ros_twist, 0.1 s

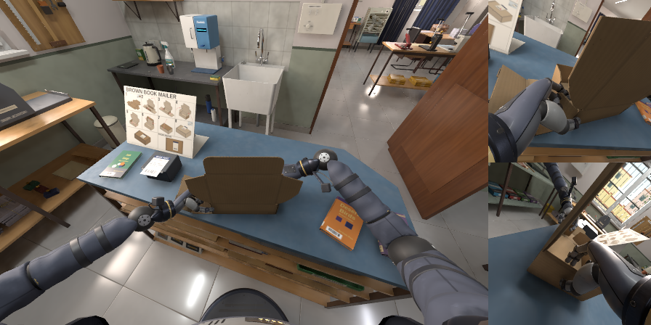R 496 -110 56, -1 31 -95, -1 95 31, 35, tips 15 22 124, 23 72 125, 7 72 125, -10 40 66, -21 39 60. L 447 119 50, -2 -88 -47, -100 5 -4, 25, tips 16 -19 124, 17 -75 125, 7 -42 66, -10 -42 60, -21 -40 55. Base. Head 0 46. Camera 129 0 589, 70 0 -72, 0 -100 0

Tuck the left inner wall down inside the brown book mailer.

right_twist: {linear: {x: 0.002, y: -0.005, z: 0.004}, angular: {x: 0.63, y: 0.02, z: 0.00}}
right_gripper: {position: 0.034}
right_thumb: {thumb_x: 0.000, thumb_y: 0.000, thumb_z: 0.000}
right_index: {index_x: 0.000, index_y: 0.000, index_z: 0.000}
right_middle: {middle_x: -0.010, middle_y: 0.000, middle_z: 0.002}
right_ring: {ring_x: 0.000, ring_y: 0.000, ring_z: 0.000}
right_little: {little_x: 0.000, little_y: 0.000, little_z: 0.000}
left_twist: {linear: {x: 0.000, y: 0.000, z: 0.000}, angular: {x: 0.00, y: 0.00, z: 0.00}}
left_gripper: {position: 0.010}
left_thumb: {thumb_x: 0.010, thumb_y: -0.009, thumb_z: -0.001}
left_index: {index_x: 0.010, index_y: 0.013, index_z: -0.001}
left_middle: {middle_x: 0.003, middle_y: -0.008, middle_z: -0.017}
left_ring: {ring_x: 0.000, ring_y: 0.003, ring_z: -0.016}
left_little: {little_x: -0.005, little_y: -0.010, little_z: -0.006}
cmd_vel: {linear: {x: 0.000, y: 0.000}, angular: {z: 0.00}}
head: {pan: 0.00, tilt: 0.00}
